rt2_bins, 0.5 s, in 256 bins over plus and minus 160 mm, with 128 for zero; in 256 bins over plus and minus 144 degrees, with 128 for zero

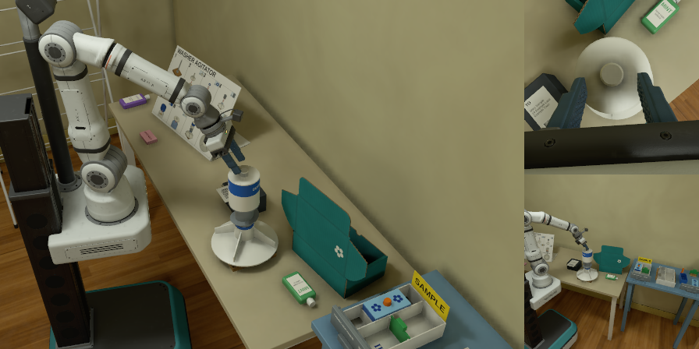R 438 -148 339, 46 -18 -87, -37 -93 0, 50. Base. Camera 198 -1514 1409, 17 76 -62, 98 -21 1

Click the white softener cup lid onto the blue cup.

0 145 121 161 129 128 128 0 128 128 128
